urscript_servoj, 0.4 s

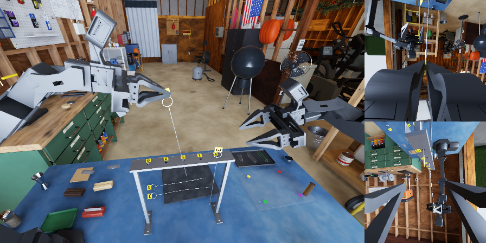R joints 32 -18 89 56 72 -60, 268 -150 448, -2 92 -40, -100 -3 -2, 66. L joints 69 -9 59 -3 54 1, 227 64 578, 39 -89 -24, 92 40 1, 1. Head 4 32. Camera -71 6 691, 85 6 -53, 7 -100 0
servoj([0.5608, -0.3066, 1.5464, 0.9752, 1.2507, -1.0440]) # right
rq_move(1) # right
servoj([1.1977, -0.1574, 1.0283, -0.0448, 0.9441, 0.0232]) # left
rq_move(253) # left
set_head([0.0710, 0.5570])

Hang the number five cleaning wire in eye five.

servoj([1.1819, -0.1422, 1.2190, -0.0136, 0.8538, 0.0031]) # left
rq_move(254) # left
